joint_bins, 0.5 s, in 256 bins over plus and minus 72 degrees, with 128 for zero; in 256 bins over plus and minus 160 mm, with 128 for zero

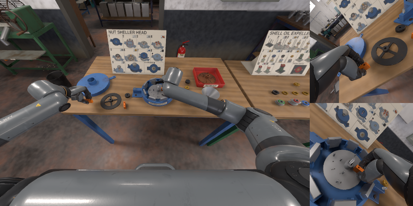R joints 44 40 -58 107 24 -77 68, 603 -65 47, 2 1 -100, 100 2 2, 6, tips 17 34 123, 24 58 124, 6 56 125, -14 42 56. L joints -18 81 -1 124 52 -47 37, 495 401 60, 1 -1 -100, -100 3 -1, 7, tips 16 -33 123, 24 -56 125, 6 -57 124, -13 -42 57. Torso joints 626. Base. Head 0 54. Camera 123 0 551, 58 0 -81, 0 -100 0

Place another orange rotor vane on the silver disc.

129 129 129 129 129 127 128 40 126 113 132 129 139 130 128 138 131 128 128 129 164 118 99 135 112 106 147 0 129 124 126 128 131 127 128 131 127 128 128 128 128 128 128 128 128 128
